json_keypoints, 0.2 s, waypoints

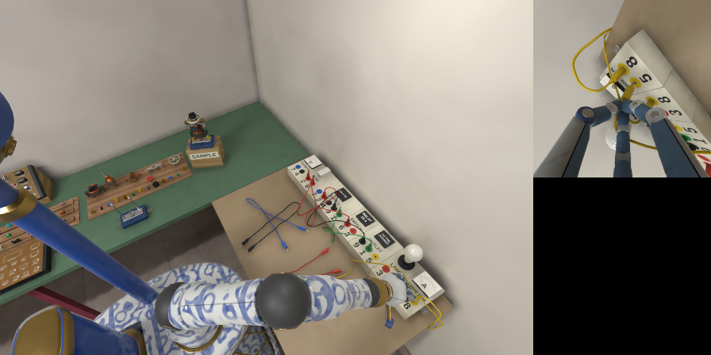R 677 -224 124, 72 -10 -69, -13 95 -28, 0, tips 0 -7 147, 6 4 147, -7 6 148. Base. Camera 233 -305 1052, 24 60 -76, 88 -47 -10
{"arm": {"points": [590.9, -212.1, 207.1, 678.1, -233.9, 127.0, 675.5, -214.8, 121.5], "thumb": [0.0, -7.0, 147.2], "index": [5.7, 3.7, 147.4], "middle": [-6.7, 6.0, 148.4]}, "base": [0.0, 0.0, 0.000]}

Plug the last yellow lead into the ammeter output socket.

{"arm": {"points": [596.6, -216.5, 212.7, 679.4, -235.1, 127.3, 676.6, -215.9, 122.6], "thumb": [0.0, -1.6, 144.5], "index": [-0.6, -0.4, 143.5], "middle": [0.5, -0.1, 143.7]}}
